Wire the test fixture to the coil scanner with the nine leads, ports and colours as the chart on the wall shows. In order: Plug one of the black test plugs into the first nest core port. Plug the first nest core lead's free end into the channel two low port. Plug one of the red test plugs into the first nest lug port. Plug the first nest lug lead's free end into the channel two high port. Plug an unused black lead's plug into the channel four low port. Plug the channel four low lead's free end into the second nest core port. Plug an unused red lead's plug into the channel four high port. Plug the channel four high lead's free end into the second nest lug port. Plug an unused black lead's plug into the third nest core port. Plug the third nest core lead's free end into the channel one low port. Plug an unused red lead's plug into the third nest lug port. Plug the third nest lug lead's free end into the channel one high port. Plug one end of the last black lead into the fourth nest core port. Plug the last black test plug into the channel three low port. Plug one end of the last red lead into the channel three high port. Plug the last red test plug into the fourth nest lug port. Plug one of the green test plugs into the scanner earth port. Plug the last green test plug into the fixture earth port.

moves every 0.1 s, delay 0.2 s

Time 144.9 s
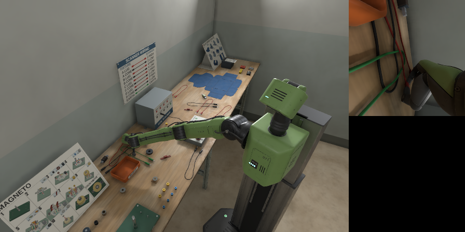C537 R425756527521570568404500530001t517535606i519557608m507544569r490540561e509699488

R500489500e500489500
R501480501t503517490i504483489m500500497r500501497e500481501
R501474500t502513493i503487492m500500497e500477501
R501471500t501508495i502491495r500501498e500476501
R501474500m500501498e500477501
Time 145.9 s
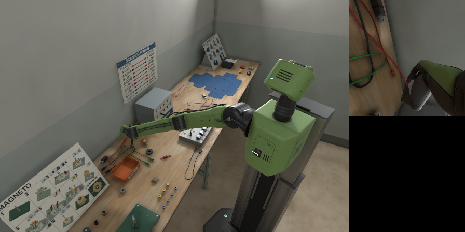C537 R426737528521570568404500530001t518534606i519556608m507545562r490544555e509680488

hold
hold
hold
hold
hold
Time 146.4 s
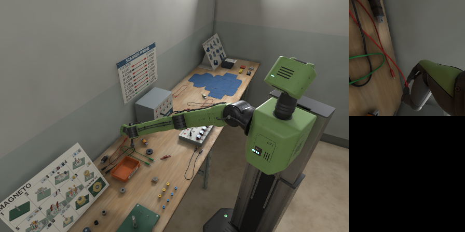C537 R426737528521570568404500530001t518534606i519556608m507545562r490544555e509679488

hold
hold
hold
hold
hold
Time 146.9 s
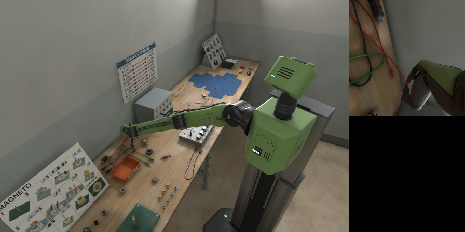C537 R426737528521570568404500530001t518534606i519556608m507545562r490544555e509679488

hold
R501499501499503503500
R502498502498506506500
R502497503498507507500
R502497503497508507500
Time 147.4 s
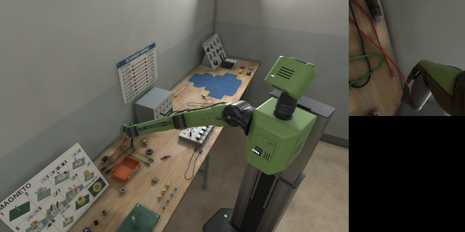C537 R426737528521572566406496534001t518534606i519556608m507545562r490544555e510679488

R502497503497508508500
R502497503498508508500
R502496503498507508500
R502496503498507508500
R502497503498508508500
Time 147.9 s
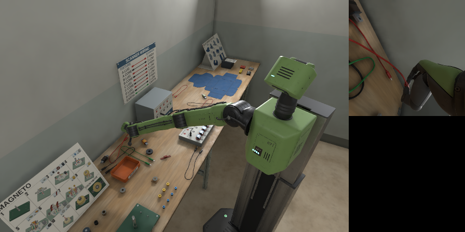C537 R427736529519578559413485547001t518534606i519556608m507545562r490544555e510678490

R502497503498508508500
R502496503498507508500
R501496503498507509500
R501496503498507509500
R502496503498507508500
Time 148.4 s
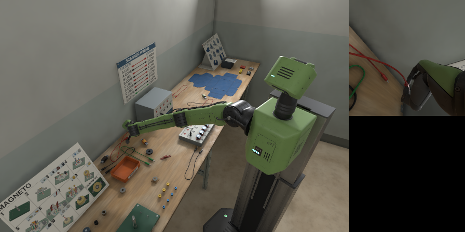C537 R427734531514583554424474560001t518534606i519556608m507545562r490544555e511678491

R502496503499507508500
R502496503499507509500
R501495503499507509500
R501495503498507509500
R501496503498507509500
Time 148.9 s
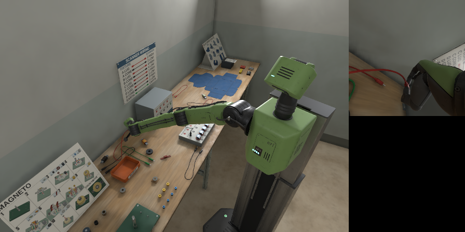C537 R428732533507587550438465570001t518534606i519556608m507545562r490544555e512677493

R502496503499507509500
R502495503499507508500
R501495503499506509500
R501494503499506509500
R501494504499506509500
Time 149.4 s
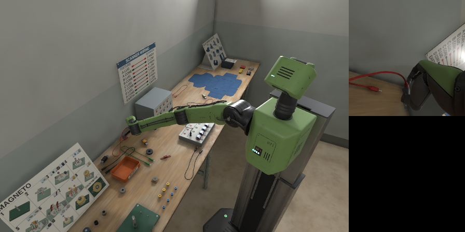C537 R428730534498588547454458578001t518534606i519556608m507545562r490544555e512676495

R501493504499507509500
R501492503500506509500
R501491503500506510500
R501490504500506510500
R501488504501506509500
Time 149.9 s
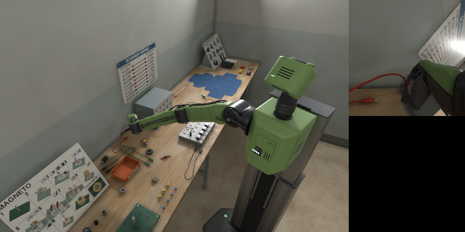C537 R428726536488588546472452583001t518534606i519556608m507545562r490544555e513674497

R501487504501506509500
R500486503501506510500
R500486503501505510500
R500485503501505510500
R500484503502505510500
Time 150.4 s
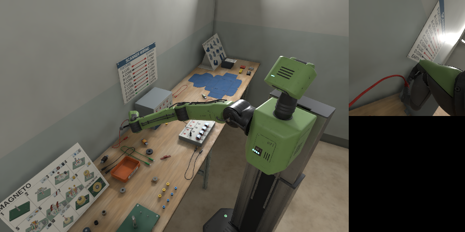C537 R427719538477584549490448585001t518534606i519556608m507545562r490544555e513671499

R501484503502505510500
R501484503502505510500
R500482502502505511500
R501479502502506513500
R501473501504506515500
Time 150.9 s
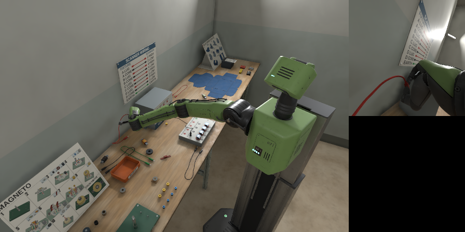C537 R427710540465577554509445583001t518534606i519556608m507545562r490544555e513667501

R500465501505505516500
R500457500507505515500
R500451498509504514500
R499449495511502511500
R498448493511501508500
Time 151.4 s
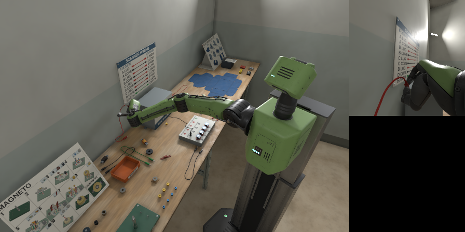C537 R426689541451558565532442575001t518534606i519556608m507545562r490544555e511658504

R496448491510501505500
R495449489509500502500
R495455488508500500500
R496462489507500500500
R497469492506500499500
